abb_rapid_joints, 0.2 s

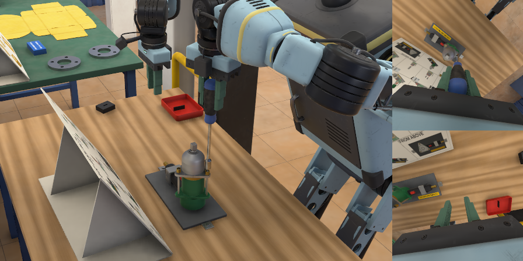R joints 135 56 -109 116 102 -85 57, 435 -269 212, 0 0 -100, 0 -100 0, 31. L joints 132 20 -88 99 111 -95 -75, 428 36 313, 0 -2 -100, -41 91 -1, 29. Torso joints 450. Base. Camera 925 925 849, -39 -76 -51, -89 45 2
T_ROB_R: MoveAbsJ [134.6,56.2,-109.0,116.3,101.7,-84.7,57.5], vmax, fine, tool0;
T_ROB_R: g_MoveTo 31.1;
T_ROB_L: MoveAbsJ [131.6,19.6,-87.8,99.1,110.8,-94.7,-74.7], vmax, fine, tool0;
T_ROB_L: g_MoveTo 28.9;
Set_torso [450.4];
Set_base [0.0,0.0,0.0];

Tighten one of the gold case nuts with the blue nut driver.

T_ROB_R: MoveAbsJ [134.5,56.2,-109.1,116.3,101.6,-84.7,57.5], vmax, fine, tool0;
T_ROB_L: MoveAbsJ [134.3,19.4,-91.1,99.2,112.5,-92.2,-47.8], vmax, fine, tool0;
T_ROB_L: g_MoveTo 0.0;
